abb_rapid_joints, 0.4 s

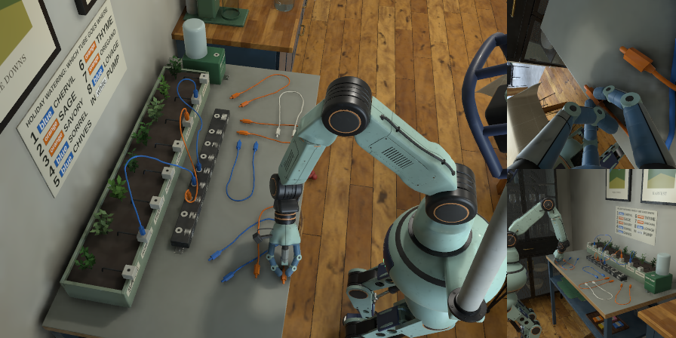R joints 3 38 121 64 47 19, 359 141 839, -11 65 -75, 11 -74 -66, 19, tips 0 27 106, 12 5 145, -11 4 145. Torso joints 275. Base. Camera 342 780 2072, 11 -63 -77, -99 -17 1
MoveAbsJ [3.1,37.8,120.7,64.1,46.5,19.2], vmax, fine, tool0;
g_MoveTo 18.6;
Set_thumb [0.0,27.5,105.9];
Set_index [11.9,5.2,145.1];
Set_middle [-10.7,3.9,144.8];
Set_torso [274.8];
Set_base [0.0,0.0,0.0];

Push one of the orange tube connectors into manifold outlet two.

g_MoveTo 1.9;
Set_thumb [0.0,26.6,103.8];
Set_index [-2.1,-0.8,137.2];
Set_middle [3.3,-2.1,136.8];
